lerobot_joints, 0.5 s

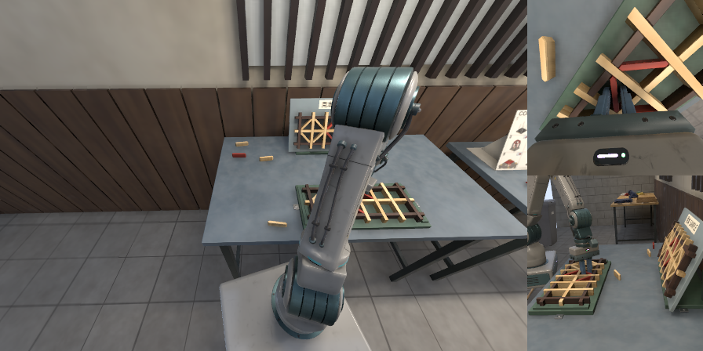R joints 30 23 -25 119 14 41 -3, 329 -330 32, 0 0 -100, -87 -50 0, 18. Torso joints 450. Base. Camera 0 127 622, 66 -19 -73, -28 -96 0
{"j1.pos": 29.8, "j2.pos": 23.1, "j3.pos": -24.8, "j4.pos": 119.1, "j5.pos": 14.2, "j6.pos": 40.7, "j7.pos": -3.5, "grip.pos": 16, "t1.pos": 450.4, "forward.pos": 0.0, "left.pos": 0.0, "turn_left.pos": 0.0}

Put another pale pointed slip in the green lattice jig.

{"j1.pos": 27.3, "j2.pos": 19.9, "j3.pos": -26.7, "j4.pos": 115.8, "j5.pos": 11.8, "j6.pos": 46.9, "j7.pos": 1.6, "grip.pos": 16, "t1.pos": 450.3, "forward.pos": 0.0, "left.pos": 0.0, "turn_left.pos": 0.0}
